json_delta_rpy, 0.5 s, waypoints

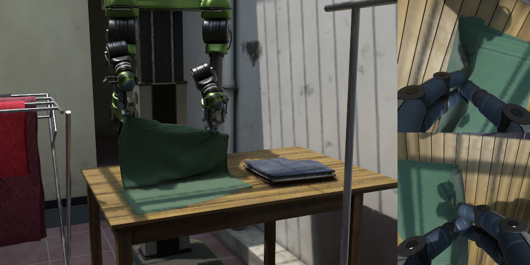R 423 -295 1091, 0 0 -100, -99 -17 0, 0, tips 0 0 143, 12 2 146, -12 1 145. L 421 53 998, 0 0 -100, 97 26 0, 0, tips 0 4 146, 12 -6 147, -12 -6 147. Base. Camera 2100 -666 1328, -92 36 -18, 37 93 -1

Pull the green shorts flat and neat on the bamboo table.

{"right": {"position": {"x": 0.4, "y": -0.2, "z": 0.0}, "thumb": {"thumb_x": 0.0, "thumb_y": 21.5, "thumb_z": -13.9}, "index": {"index_x": 0.0, "index_y": -20.2, "index_z": -12.1}, "middle": {"middle_x": 0.0, "middle_y": -17.2, "middle_z": -10.0}}, "left": {"position": {"x": 0.1, "y": -0.1, "z": 0.1}, "thumb": {"thumb_x": 0.0, "thumb_y": -28.3, "thumb_z": -18.2}, "index": {"index_x": 0.0, "index_y": 23.3, "index_z": -12.6}, "middle": {"middle_x": 0.0, "middle_y": 22.6, "middle_z": -11.8}}, "base": {"forward": 0.2, "left": 0.0, "turn_left": 0.0}}
